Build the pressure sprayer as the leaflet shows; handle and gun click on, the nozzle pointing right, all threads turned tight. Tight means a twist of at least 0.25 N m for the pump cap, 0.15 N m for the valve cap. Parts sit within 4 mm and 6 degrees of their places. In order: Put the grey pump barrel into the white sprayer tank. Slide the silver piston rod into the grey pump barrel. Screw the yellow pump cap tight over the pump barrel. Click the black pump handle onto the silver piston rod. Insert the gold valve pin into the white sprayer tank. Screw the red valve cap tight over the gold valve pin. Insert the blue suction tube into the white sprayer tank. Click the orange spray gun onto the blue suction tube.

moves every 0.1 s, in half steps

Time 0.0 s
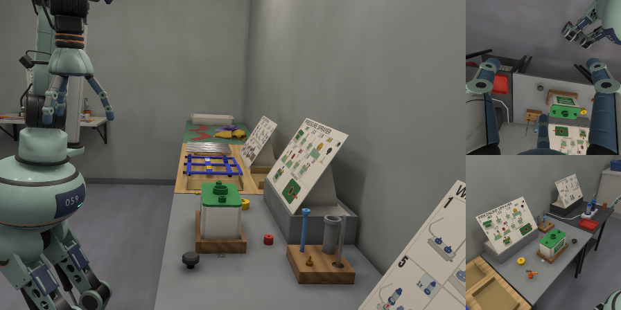C513 R407528456500600500524499597142t500418647i571541647m429541647e364446529

hold
B503499501
B512498505
B524495510
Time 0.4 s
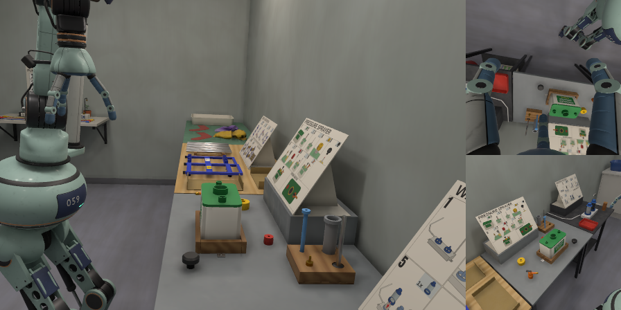C513 R410527456501600500523500597142t500418647i571541647m429541647e365446528

B536493515
B546491518
B553490521
B559489524
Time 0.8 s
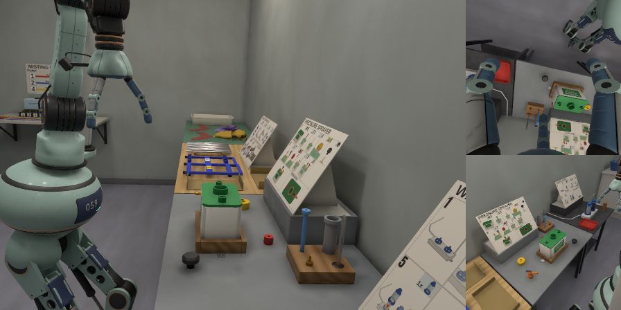C513 R431528451500600500518499598142t500418647i571541647m429541647e384446521

B562489526
B562489526
B562489525
B558489524
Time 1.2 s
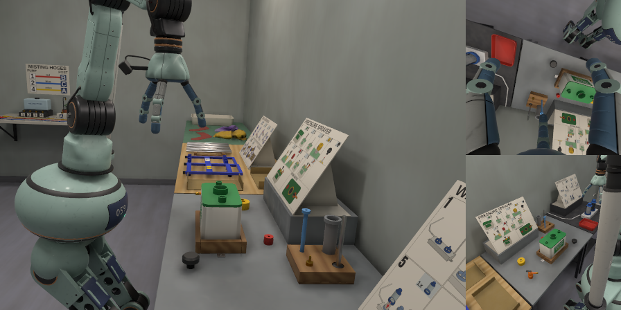C513 R468528447500600500509500600142t500418647i571541647m429541647e411446513

B553490522
B544492518
B535493514
B523495510
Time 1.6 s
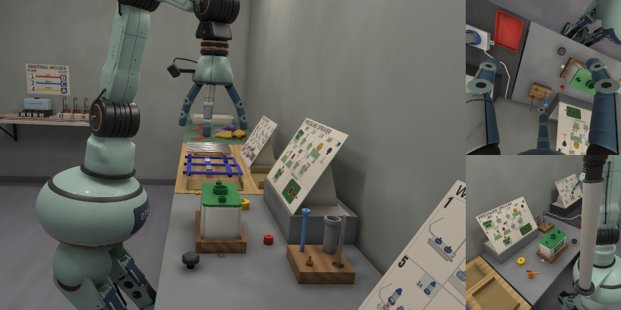C513 R490528445500600501504499600142t500418647i571541647m429541647e431446508

B512498505
hold
hold
hold
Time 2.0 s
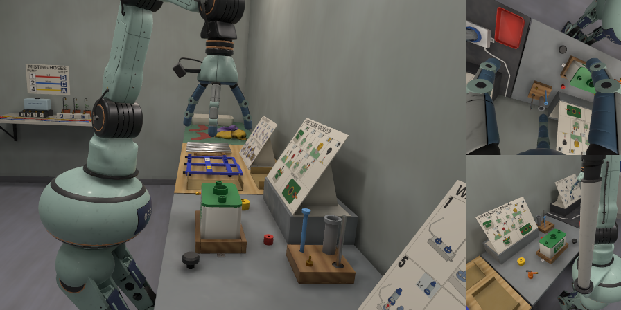C513 R492528446500600501504499600142t500418647i571541647m429541647e434446508

hold
hold
hold
hold
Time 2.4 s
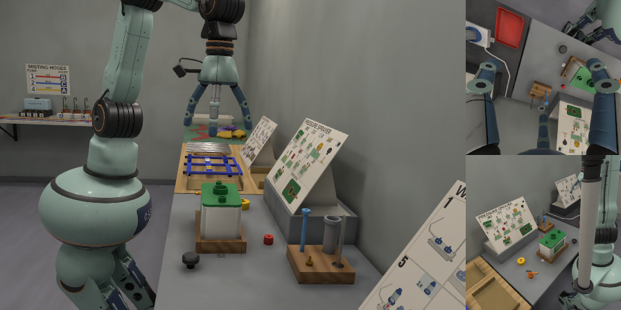C513 R492528445500600501504499600142t500418647i571541647m429541647e434446508

R508504504t500507500i494497500m506497500
R519512509500502500500t500512500i490494500m510494500
R533522515500504500500t500511500i490494500m510494500
R548530522500504500500t500509499i491495499m509495499
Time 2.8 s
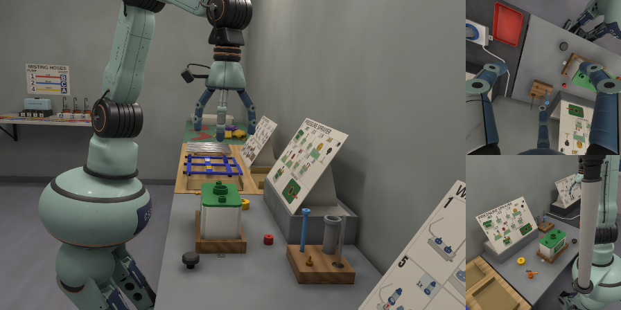C513 R497531448500600501506500600124t500430647i561535647m439535647e436446507

R564540530500506500500t500506500i491495500m509495500
R576548536500508500500t500505500i490495500m510495500
R580552538499508498500t500506500i490494500m510494500
R581552540500508497500t500507500i490494500m510494500
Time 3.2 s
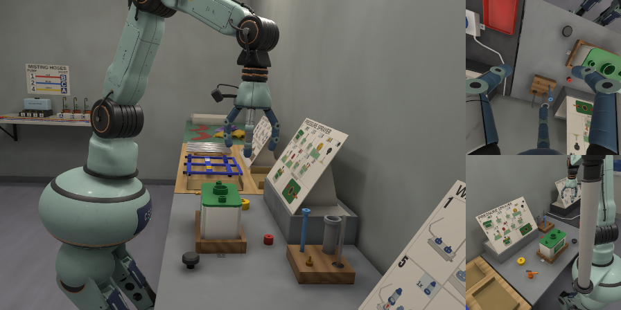C513 R514542456499600500511500599102t500437647i549529647m451529647e445450503

R584552540500510497500t500508500i490494500m510494500
R583554539500510497500t500508500i490494500m510494500
R583554539502508499500t500508500i490494500m510494500
R584554540500508500500t500508500i496498500m504498500
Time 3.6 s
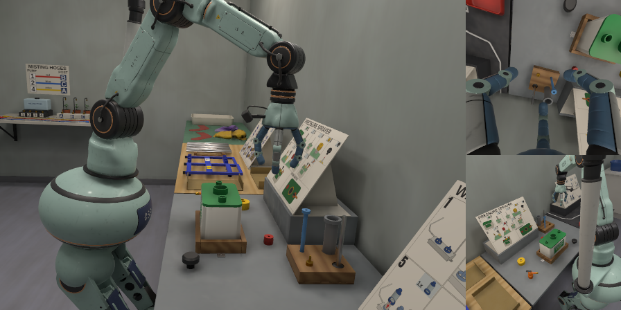C513 R529552463499600500517500599081t500446647i539523647m461523647e458456501

R584554540499508498500t500508500i496497500m504497500
R584554540500508497500t500511500i497498500m503498500
R583554539500508497500t500503500i494496499m506496499
R583554539500508497500t500513497i481489494m519489494
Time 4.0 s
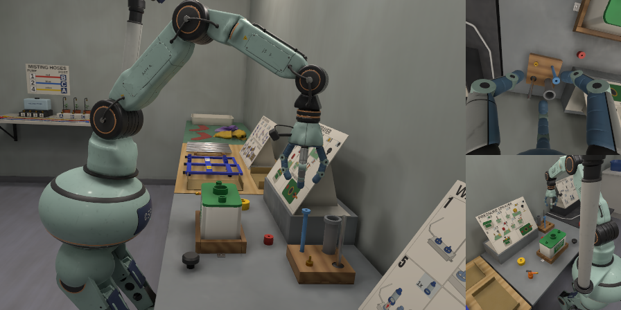C513 R550565473499600500524500597065t500456647i533519646m467519646e473467500

R584554540500510497500t500504499i495497499m505497499
R584552540500510497500t500503500i504503501m496503501
R582552537499508498500
R578552535499508498500
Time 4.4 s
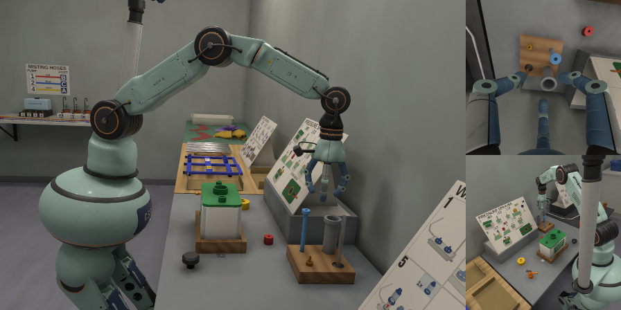C513 R568577482499600500530501595061t500460646i533519646m467519646e487482501

R564552530500506497500
R545548521500504497500
R524538510
R510526503
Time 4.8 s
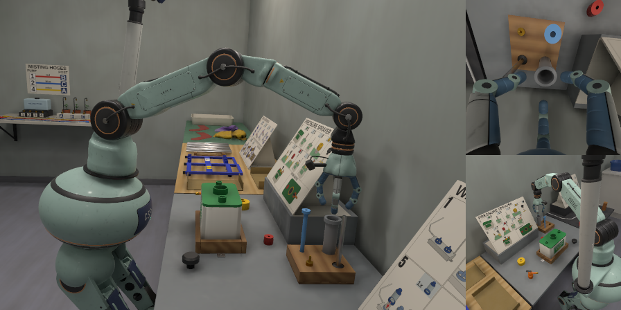C513 R576586486500600500533500594063t500460646i534520647m466520647e495495502

R502512499
hold
R500500500
hold
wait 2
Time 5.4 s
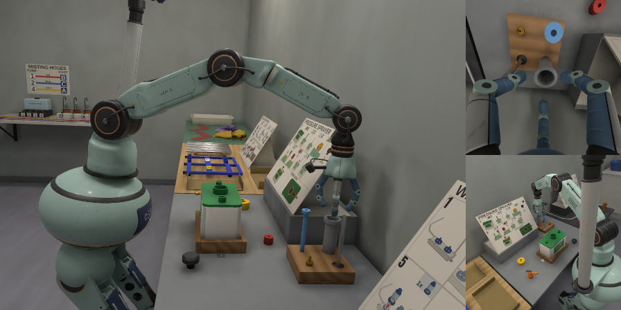C513 R576587486500600500533500594063t500460646i534520647m466520647e495495502

R498508501
R498518504
R498530507
R498538507
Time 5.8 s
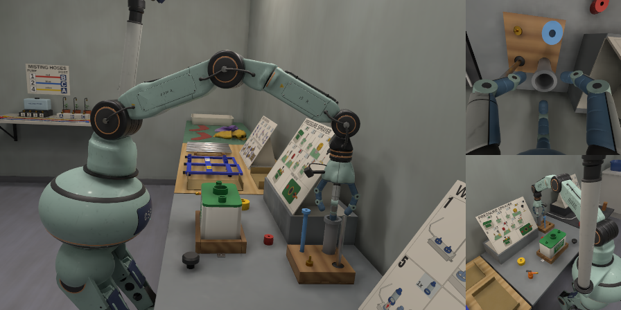C513 R576590487500600500533500594063t500460646i534520647m466520647e496496503

R498534504501500502500
R500522500
R500510500
hold
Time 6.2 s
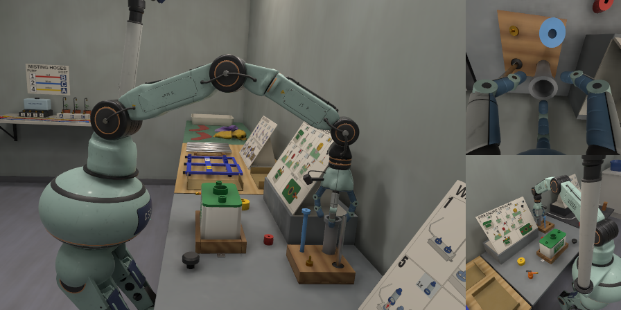C513 R575596487500600500533500594063t500460646i534520647m466520647e497499503

hold
R500500500
Rt500505500i496497500m504497500
hold
Ri496497500m504497500
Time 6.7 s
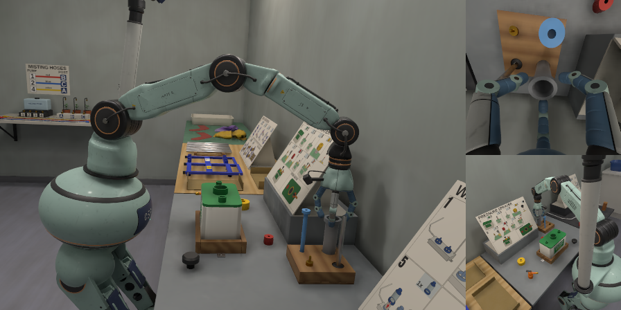C513 R575596487500600500533500594056t500464646i531518647m469518647e497499503

Rt500504500i496498500m504498500
Rt500504500i496498500m504498500
Rt500504500i496498500m504498500
Rt500504500i496498500m504498500
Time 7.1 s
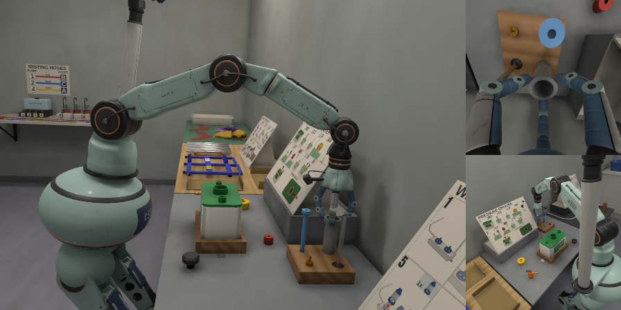C513 R575596487500600500533500594047t500468646i527516647m473516647e497499503

Rt500504500i496498500m504498500
Rt500499500i496498500m500499500
Rt500507498i490494497m510494497
Rt500515494i481489491m520488491
Rt500523491i474485486m528484485
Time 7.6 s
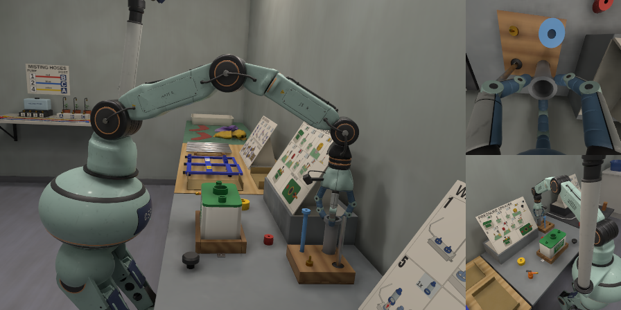C513 R575596487500600500533500594043t500470646i525514647m474515647e497499503

Rt500522491
hold
hold
R500490500
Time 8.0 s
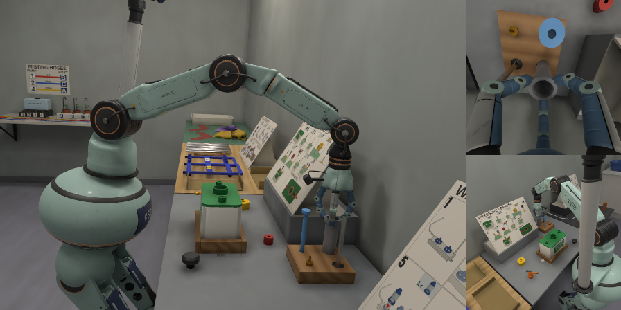C513 R575596487500600500533500594042t500471646i524514646m475515646e497499503

R500476500
R500454500
R500434500
R499414498
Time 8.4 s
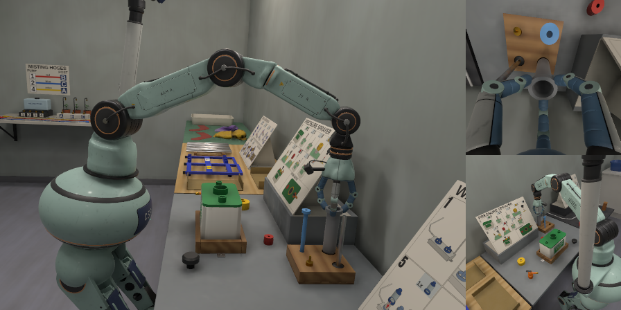C513 R575587487500600500533500594042t500471646i524514646m475515646e495494503

R497398500
R492392503
R485394506
R465402516500496500500
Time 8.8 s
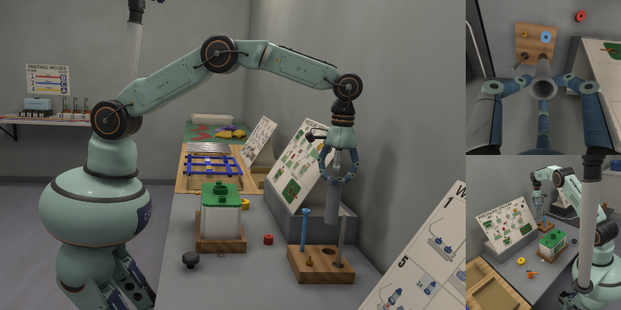C513 R574564488500600500533500594042t500471646i524514646m475515646e490485504

R443416524500492500500
R422438532500490500500
R408462537501490502500
R403480541500488503500
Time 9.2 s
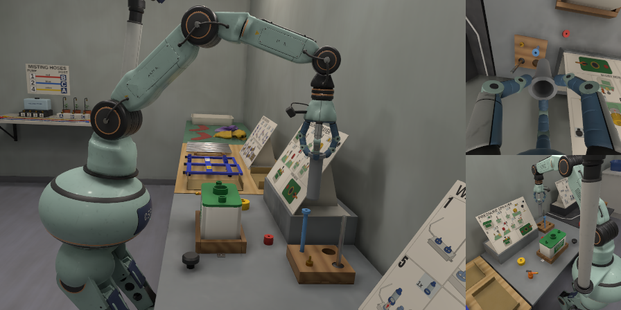C513 R558550494501600500526499596042t500471646i524514646m475515646e474466509

R402490542500488503500m525483486
R397494543501488502500
R399496541501488502500
R399496541501488502500
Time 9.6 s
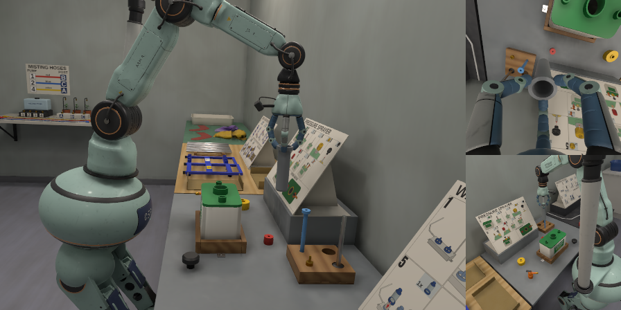C513 R536548503501600500518500598042t500471646i524514646m475514646e455453514

R400494543501488502500
R400494543500488503500
R399496544500488503500
R402496542501488502500
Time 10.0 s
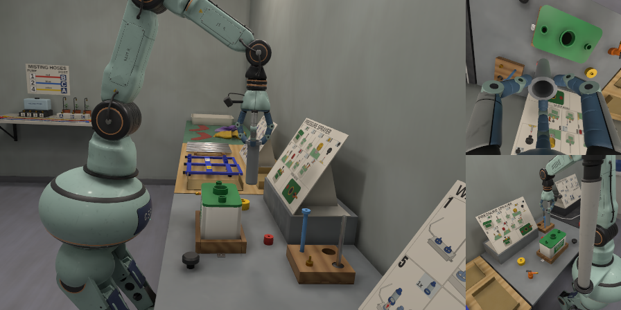C513 R517547512501600500509500600042t500471646i524514646m474514646e435446517

R405496540501488502500
R417502536501490502500
R436510527501492502500
R465518516
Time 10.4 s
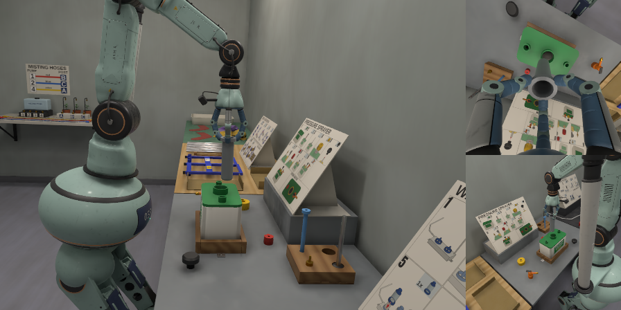C513 R496548520501600500501500600042t500471646i524514646m474514646e419443518

R489520505
R498514501
hold
hold
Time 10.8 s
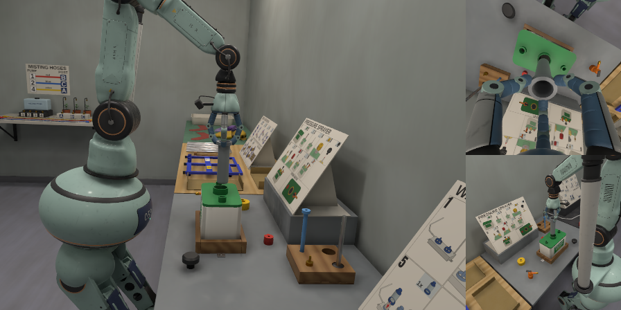C513 R494551521500600500500500600042t500471646i524514646m474514646e419443518

hold
hold
hold
hold
R496508501
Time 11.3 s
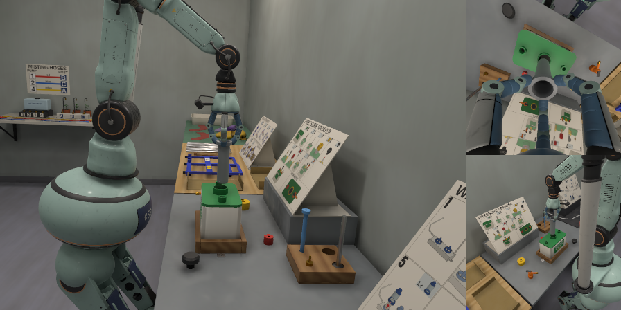C513 R494551521500600500500500600042t500471646i524514646m474514646e419443518

R492518503497500500500
R494526502
R498530501
R500536500
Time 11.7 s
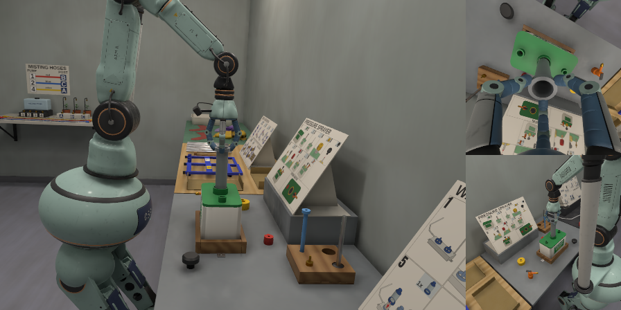C513 R493557522500600499500501600042t500470646i524514646m474514646e421443518

R500546500
R500560500
R501572502
R500580500
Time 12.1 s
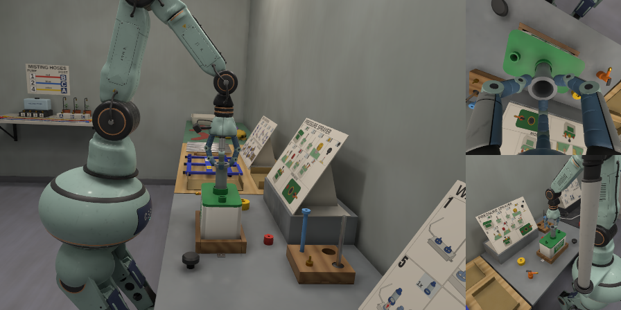C513 R493571522500600499500501600042t500470646i524514646m474514646e431445518

R502578499
R500566500
R500550500
R500536500
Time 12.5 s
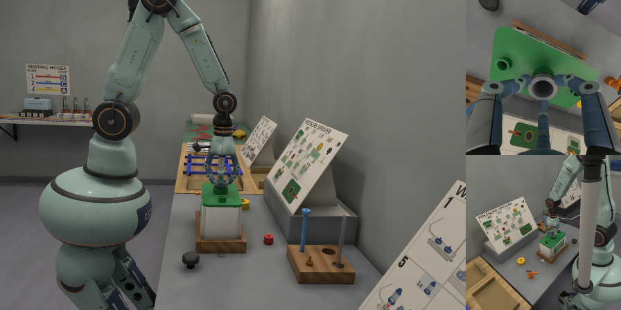C513 R493584522500600499500501600042t500470646i524514646m474514646e444448519

R500522500
R500510500
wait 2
Rt500511497i487492495m513491495
Rt500499500i499500500m501500500
Rt500498500i502501500m498501500
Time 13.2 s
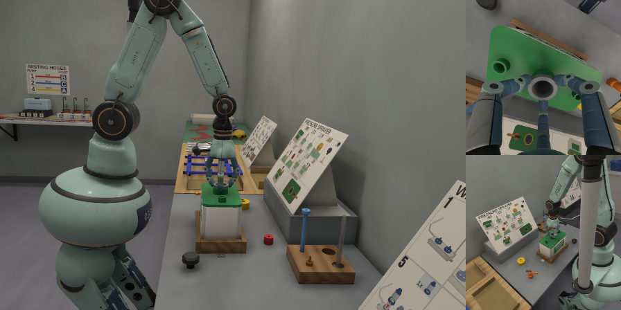C513 R493586522500600499500501600043t500470646i524514646m474515646e447449519

Rt500496500i503502500m497502500
Rt500490500i510506500m491505500
Rt500489500i511507500m490506500
Rt500494500i509505500m493504500
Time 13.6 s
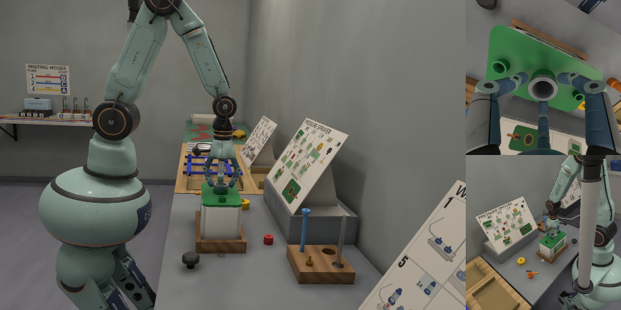C513 R493586522500600499500501600056t500463646i530517646m469518647e447449519

Ri503502500m498502500
hold
hold
R500490500t500511500i490494500m510494500
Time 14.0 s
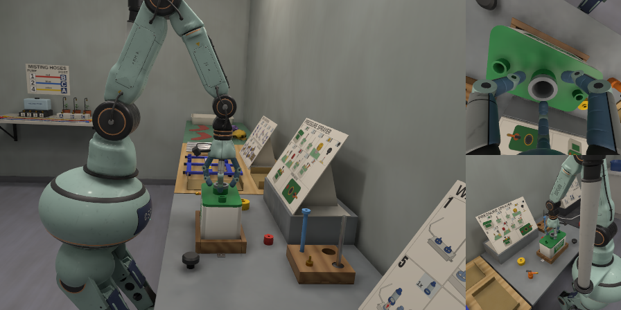C513 R493586522500600499500501600066t500459646i535520646m465521647e447449519

R502478499t500512500
R508464494500498500500t500512500i490494500m510494500
R521454487500496500500t500511500i490494500m510494500
R546466469500494500500t500504499i495497499m505497499
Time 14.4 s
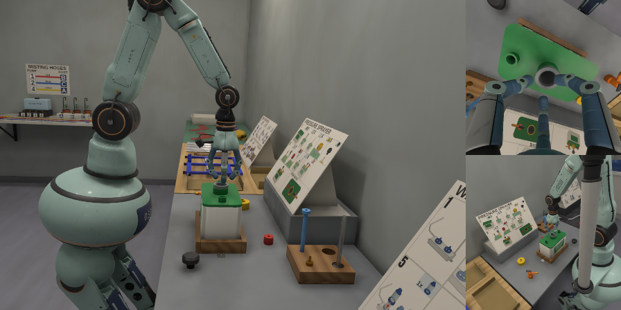C513 R497578519501600499498501600037t500475647i523513647m477514647e442447518

R572484453500492500500t500513495i483490493m517490492
R586496445501490502500t500502499i498499499m503498499
R589498442500490500500t500512496i486492494m514492494
R586500445499490498500t500497503i504503504m495503504
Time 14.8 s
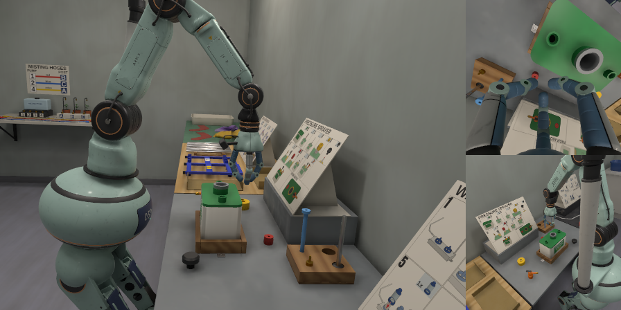C513 R513577509500600500492500600019t500481644i515509643m485509643e452451515

R586498445499490498500t500506498i491495497m508495497
R588498444498490501500t500494503i507504504m493504504
R588498444498488501500
R588500444499488498500
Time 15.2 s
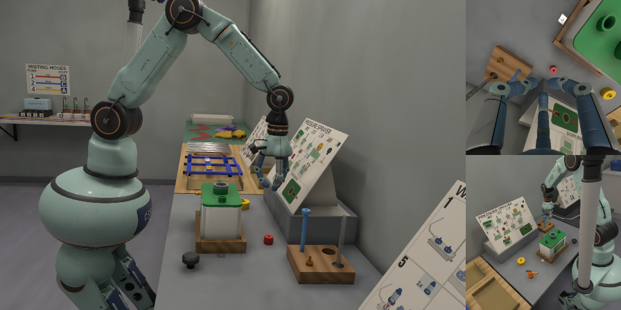C513 R534576495499600500483500598023t500479646i517510646m483510646e465459510

R586498445499490498500
R588498444499490498500
R588498444499490498500
R588500444499490498500
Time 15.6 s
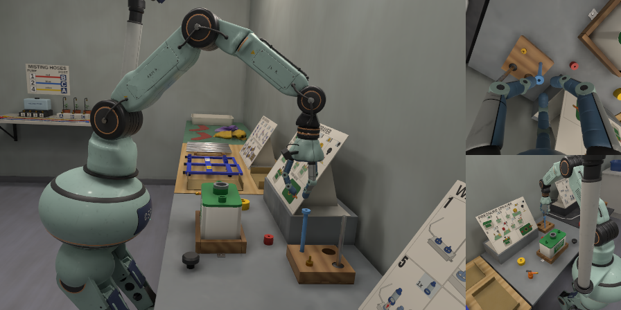C513 R551576484499600500476500597027t500478646i519511646m482511646e478471504

R588500444500490497500
R586498445500490497500
R584498446499490498500
R571504455499492498500
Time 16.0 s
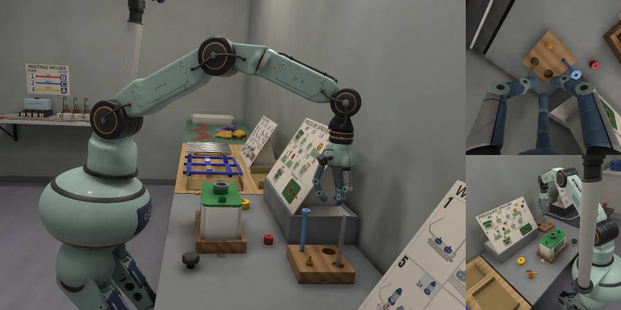C513 R570576472499600500468500595027t500478646i519511646m482511646e490488497

R554512466499494498500
R532516479
R514518492
hold
